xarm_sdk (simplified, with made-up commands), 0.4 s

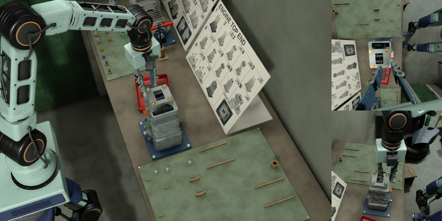R 442 167 278, 0 0 -100, -97 -25 0, 30. Base. Camera 258 -830 1469, 14 58 -80, 95 -31 -7
arm.set_servo_cartesian([441.6, 166.6, 278.0, -179.7, -0.1, -75.7])
arm.set_gripper_position(186)
base.move(0.0, 0.0, 0.0)

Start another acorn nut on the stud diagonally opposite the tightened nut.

arm.set_servo_cartesian([474.0, 87.2, 286.0, -179.7, -0.1, -45.3])
